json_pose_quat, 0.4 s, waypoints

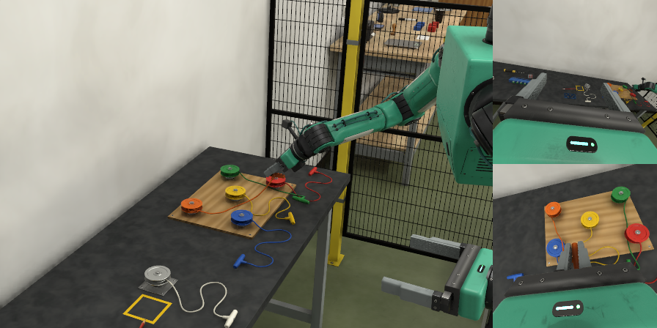R 586 -330 175, 70 -21 -69, -28 -96 0, 13. L 282 621 503, 91 -40 -7, -40 -91 7, 110. Base. Camera 406 1415 1020, 13 -90 -42, -99 -15 2
{"right": {"position": [0.586, -0.330, 0.175], "rotation": [0.056, 0.909, -0.132, 0.392], "gripper": 0.013}, "left": {"position": [0.282, 0.621, 0.503], "rotation": [0.165, 0.721, -0.125, 0.661], "gripper": 0.110}, "base": [0.000, 0.000, 0.000]}

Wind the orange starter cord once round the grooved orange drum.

{"right": {"position": [0.576, -0.320, 0.103], "rotation": [0.067, 0.909, -0.161, 0.378], "gripper": 0.000}, "left": {"position": [0.283, 0.621, 0.503]}}
